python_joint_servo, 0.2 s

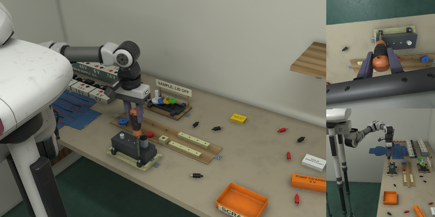R joints -55 101 75 131 71 94 -78, 577 -76 214, 0 -1 -100, 0 100 -1, 31. Torso joints 642. Camera -229 -677 892, 72 44 -55, 49 -87 -6
arm.servo_j([-0.963, 1.767, 1.305, 2.282, 1.244, 1.633, -1.355])
arm.gripper.move(0.031)
torso.move(0.642)

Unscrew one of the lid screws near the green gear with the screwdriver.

arm.servo_j([-0.934, 1.704, 1.280, 2.278, 1.271, 1.698, -0.840])
arm.gripper.move(0.022)
